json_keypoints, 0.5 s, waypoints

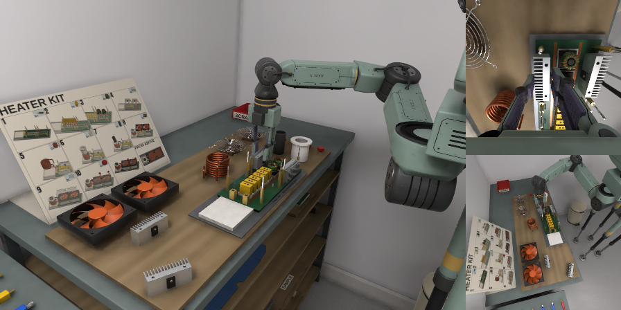R 658 -119 83, 0 0 -100, -100 -3 0, 30. Base. Camera 203 724 514, 50 -75 -42, -82 -57 4
{"arm": {"points": [658.2, -119.2, 203.1, 683.1, -118.4, 83.1, 633.5, -119.9, 83.1]}, "base": [0.0, 0.0, 0.000]}

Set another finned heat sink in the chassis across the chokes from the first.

{"arm": {"points": [658.0, -119.2, 191.7, 678.1, -118.6, 71.7, 638.2, -119.8, 71.7]}, "base": [-0.2, 0.0, 0.000]}
